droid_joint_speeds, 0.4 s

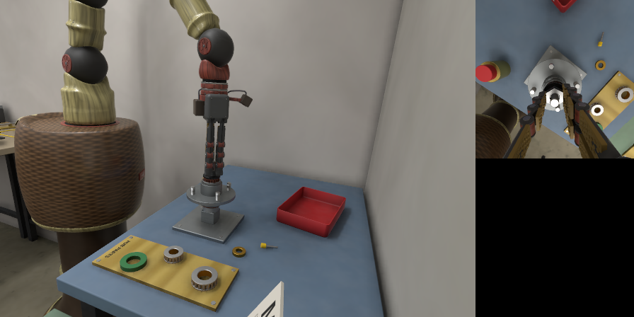R joints 33 13 34 95 1 39 129, 478 -291 167, 0 1 -100, 30 -96 -1, 29. Torso joints 288. Base. Camera 522 -939 378, 3 96 -28, 100 -2 6

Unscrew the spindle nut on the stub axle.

[-0.01, -0.01, 0.00, 0.01, -0.02, -0.01, -0.06, 1.00, 0.000, 0.000, 0.000, 0.000]
